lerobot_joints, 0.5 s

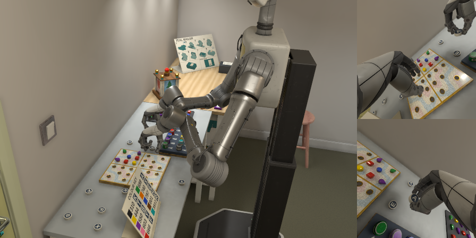R joints 16 17 -47 107 -7 -81 55, 549 -80 108, 1 0 -100, 100 0 1, 23, tips 15 31 134, 25 70 135, 7 69 136, -11 47 60. L joints 17 43 -57 127 4 -76 62, 485 158 141, 0 -1 -100, -98 18 -1, 37, tips 14 -24 134, 26 -78 135, 7 -78 135, -11 -44 71. Torso joints 877. Base. Camera 159 1407 990, 14 -87 -47, -98 -19 4
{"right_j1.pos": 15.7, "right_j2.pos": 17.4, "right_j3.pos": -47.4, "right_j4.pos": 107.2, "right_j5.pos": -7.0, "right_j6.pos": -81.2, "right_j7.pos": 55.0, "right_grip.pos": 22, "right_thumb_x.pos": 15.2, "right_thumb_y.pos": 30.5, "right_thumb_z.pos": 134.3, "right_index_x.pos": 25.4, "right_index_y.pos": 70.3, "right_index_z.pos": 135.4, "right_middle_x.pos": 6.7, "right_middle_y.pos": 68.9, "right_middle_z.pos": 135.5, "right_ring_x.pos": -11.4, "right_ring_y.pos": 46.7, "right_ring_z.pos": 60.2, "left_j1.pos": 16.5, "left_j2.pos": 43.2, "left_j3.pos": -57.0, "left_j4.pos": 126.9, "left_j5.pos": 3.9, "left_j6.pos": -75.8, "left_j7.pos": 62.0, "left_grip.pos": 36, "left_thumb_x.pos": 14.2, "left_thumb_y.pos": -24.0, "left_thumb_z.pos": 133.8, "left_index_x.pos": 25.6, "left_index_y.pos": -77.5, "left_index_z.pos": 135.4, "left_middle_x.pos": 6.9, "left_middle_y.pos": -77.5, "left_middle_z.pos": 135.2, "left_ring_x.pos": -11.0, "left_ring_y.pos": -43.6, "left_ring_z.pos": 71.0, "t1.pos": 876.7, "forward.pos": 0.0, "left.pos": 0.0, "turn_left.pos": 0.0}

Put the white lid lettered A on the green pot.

{"right_j1.pos": 9.0, "right_j2.pos": 15.3, "right_j3.pos": -54.0, "right_j4.pos": 115.2, "right_j5.pos": -15.3, "right_j6.pos": -87.4, "right_j7.pos": 57.4, "right_grip.pos": 8, "right_thumb_x.pos": 15.2, "right_thumb_y.pos": 47.5, "right_thumb_z.pos": 129.3, "right_index_x.pos": 24.2, "right_index_y.pos": 62.5, "right_index_z.pos": 133.3, "right_middle_x.pos": 6.4, "right_middle_y.pos": 59.9, "right_middle_z.pos": 132.3, "right_ring_x.pos": -11.6, "right_ring_y.pos": 47.0, "right_ring_z.pos": 60.1, "left_j1.pos": 16.6, "left_j2.pos": 43.2, "left_j3.pos": -57.0, "left_j4.pos": 126.8, "left_j5.pos": 4.0, "left_j6.pos": -75.7, "left_j7.pos": 62.0, "left_grip.pos": 36, "left_thumb_x.pos": 14.2, "left_thumb_y.pos": -23.6, "left_thumb_z.pos": 133.8, "left_index_x.pos": 25.6, "left_index_y.pos": -77.7, "left_index_z.pos": 135.4, "left_middle_x.pos": 6.9, "left_middle_y.pos": -78.0, "left_middle_z.pos": 135.2, "left_ring_x.pos": -11.0, "left_ring_y.pos": -43.6, "left_ring_z.pos": 71.1, "t1.pos": 876.7, "forward.pos": 0.0, "left.pos": 0.0, "turn_left.pos": 0.0}
